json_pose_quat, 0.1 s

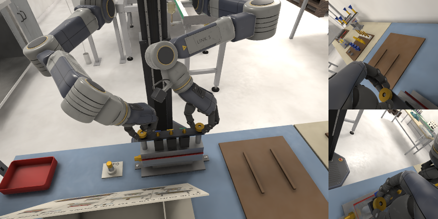R 533 -87 1033, 0 1 -100, -60 80 1, 20, tips 17 29 124, 25 65 125, 5 64 125, -10 43 56, -22 41 51. L 533 84 1031, 0 0 -100, -42 -91 0, 20, tips 16 -29 124, 24 -63 125, 7 -65 126, -10 -42 56, -22 -42 51. Base. Camera 920 -44 1483, -72 5 -69, 11 99 -4
{"right": {"position": [0.533, -0.087, 1.033], "rotation": [0.001, 0.315, -0.949, -0.006], "gripper": 0.020, "thumb": [0.017, 0.029, 0.124], "index": [0.025, 0.065, 0.125], "middle": [0.005, 0.064, 0.125], "ring": [-0.010, 0.043, 0.056], "little": [-0.022, 0.041, 0.051]}, "left": {"position": [0.533, 0.084, 1.031], "rotation": [0.001, -0.976, 0.216, 0.002], "gripper": 0.020, "thumb": [0.016, -0.029, 0.124], "index": [0.024, -0.063, 0.125], "middle": [0.007, -0.065, 0.126], "ring": [-0.010, -0.042, 0.056], "little": [-0.022, -0.042, 0.051]}, "base": [0.000, 0.000, 0.000]}

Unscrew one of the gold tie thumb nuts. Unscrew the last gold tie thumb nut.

{"right": {"position": [0.532, -0.087, 1.032], "rotation": [0.002, 0.154, -0.988, 0.002], "gripper": 0.025, "thumb": [0.016, 0.026, 0.124], "index": [0.025, 0.068, 0.125], "middle": [0.005, 0.067, 0.125], "little": [-0.021, 0.041, 0.052]}, "left": {"position": [0.532, 0.085, 1.032], "rotation": [-0.003, -0.927, 0.375, 0.000], "gripper": 0.025, "thumb": [0.016, -0.026, 0.124], "index": [0.023, -0.066, 0.125], "middle": [0.007, -0.068, 0.126], "ring": [-0.011, -0.042, 0.057], "little": [-0.021, -0.041, 0.052]}}
